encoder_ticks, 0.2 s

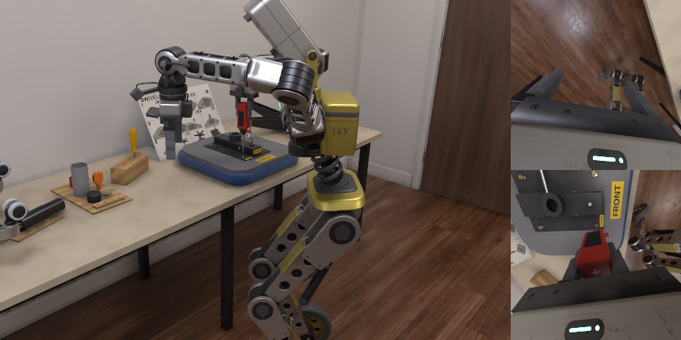R joints 68 117 -68 121 -81 87 127, 233 -485 923, 0 0 -100, -86 51 0, 42. L joints -13 127 24 95 126 -93 18, 388 382 1087, 0 0 -100, 0 -100 0, 110. Torso joints 339. Base. Camera 200 1608 1528, -1 -93 -38, -100 0 2
2820,3376,1279,3429,1129,3036,3491,42,1895,3489,2322,3128,3482,988,2256,110,339,0,0,2048

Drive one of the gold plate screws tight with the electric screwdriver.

2813,3378,1259,3436,1119,3011,3494,32,1895,3489,2322,3128,3482,988,2256,110,339,0,0,2048
